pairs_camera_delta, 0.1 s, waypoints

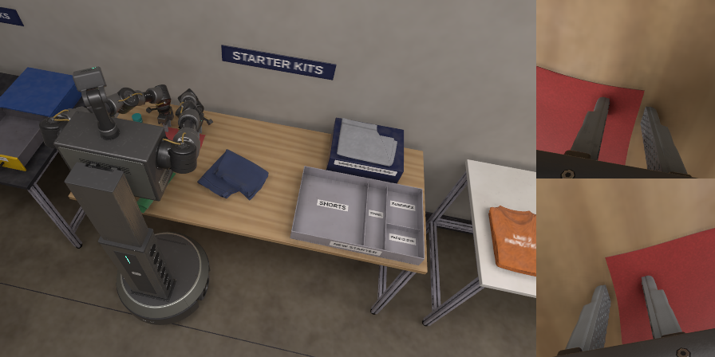R -399 -258 2216, -5 61 79, -20 77 -60, 32. L -582 -297 2233, -5 61 79, 20 -77 61, 33. Base. Camera 1681, 5 -58 -81

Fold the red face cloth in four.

R: position x=+0 y=+4 z=+2 rotation rx=-0.4 ry=+0.2 rz=+0.0 grip=-9 | L: position x=+0 y=+4 z=+2 rotation rx=-0.1 ry=+0.0 rz=+0.0 grip=-9 | base forward=+0 left=+0 turn_left=+0.0
